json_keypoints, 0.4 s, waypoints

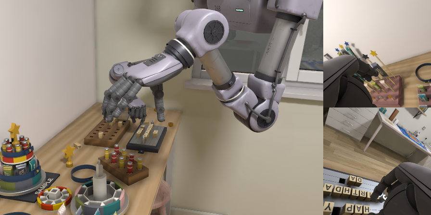R 236 -410 97, -2 4 -100, -54 84 4, 10, tips 14 29 124, 22 64 126, 5 44 66, -12 42 58, -27 39 53. L 439 260 394, 17 0 -99, -99 0 -17, 96, tips 15 12 123, 26 -105 124, 5 -106 125, -16 -106 122, -40 -102 103. Base. Camera 603 833 620, -34 -88 -33, -94 35 5
{"right": {"points": [238.1, -414.1, 216.8, 244.1, -422.6, 96.3, 227.6, -397.1, 97.5], "thumb": [14.1, 28.7, 124.0], "index": [21.9, 63.9, 126.0], "middle": [5.0, 44.3, 65.7], "ring": [-11.6, 41.7, 58.1], "little": [-27.5, 38.9, 52.6]}, "left": {"points": [418.9, 260.1, 512.2, 382.0, 259.9, 384.1, 496.4, 260.1, 403.8], "thumb": [15.0, 12.0, 123.1], "index": [25.9, -105.4, 124.4], "middle": [5.0, -106.2, 125.3], "ring": [-16.1, -106.3, 121.7], "little": [-39.7, -102.0, 103.2]}, "base": [0.0, 0.0, 0.000]}

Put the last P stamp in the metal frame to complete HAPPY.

{"right": {"points": [320.5, -414.8, 226.7, 320.9, -424.2, 106.2, 321.7, -394.4, 107.6], "thumb": [14.2, 28.6, 124.0], "index": [21.7, 63.5, 125.9], "middle": [5.0, 43.1, 73.6], "ring": [-11.6, 40.6, 64.8], "little": [-27.3, 37.5, 58.8]}, "left": {"points": [420.4, 259.8, 511.7, 382.5, 259.9, 384.0, 497.0, 260.0, 402.7]}, "base": [-0.1, 0.4, 0.000]}
